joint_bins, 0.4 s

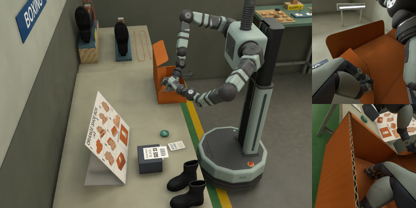R joints 109 7 34 105 6 20 -49, 473 14 792, 2 2 -100, 68 73 3, 81, tips 13 -11 102, 17 89 104, 3 91 105, -11 90 102. L joints 72 49 59 105 -49 2 -112, 534 67 911, 61 -62 -50, -35 36 -86, 0, tips 11 -33 103, 18 -39 104, 4 -42 104, -10 -42 102. Torso joints 699. Base. Camera 747 1627 1890, -8 -81 -58, -99 11 -1

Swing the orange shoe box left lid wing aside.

128 128 128 128 128 128 128 232 128 128 128 128 128 128 129 127 127 128 128 128 139 140 122 99 141 57 178 255 128 166 128 129 88 127 128 93 129 126 91 128 128 128 128 128
